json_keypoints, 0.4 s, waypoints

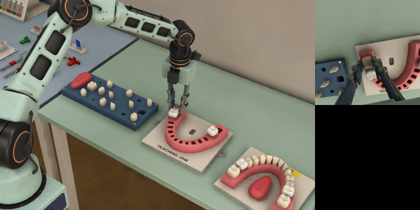R 629 -84 70, 0 0 -100, 10 -99 0, 29. Base. Camera -326 -671 1002, 63 44 -64, 58 -81 1
{"arm": {"points": [628.5, -84.3, 189.8, 626.2, -59.8, 69.8, 631.1, -108.6, 69.8]}, "base": [0.0, 0.0, 0.000]}

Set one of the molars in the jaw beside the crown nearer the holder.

{"arm": {"points": [628.9, -83.4, 188.1, 624.9, -52.1, 68.0, 632.1, -115.8, 68.2]}, "base": [-0.1, 0.2, 0.000]}
